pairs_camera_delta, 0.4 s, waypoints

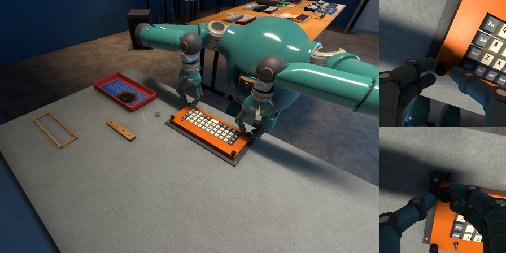R -2 -106 764, -2 72 69, 90 32 -30, 15, tips 0 -17 145, 12 16 146, -12 16 147. L 211 16 641, -1 72 70, -94 -24 23, 16, tips 0 17 145, 12 -16 146, -12 -16 147. Base. Camera 501, 1 -72 -69

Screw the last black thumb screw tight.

R: position x=+0 y=+2 z=-2 rotation rx=+1.3 ry=-39.2 rz=-37.5 thumb thumb_x=+0 thumb_y=+0 thumb_z=-1 index index_x=+0 index_y=+0 index_z=+0 middle middle_x=+0 middle_y=+0 middle_z=+0 | L: position x=+0 y=+2 z=-1 rotation rx=+0.8 ry=-39.1 rz=-37.8 grip=-1 thumb thumb_x=+0 thumb_y=+0 thumb_z=+0 index index_x=+0 index_y=+1 index_z=-1 middle middle_x=+0 middle_y=+0 middle_z=+0 | base forward=+1 left=+0 turn_left=+0.0
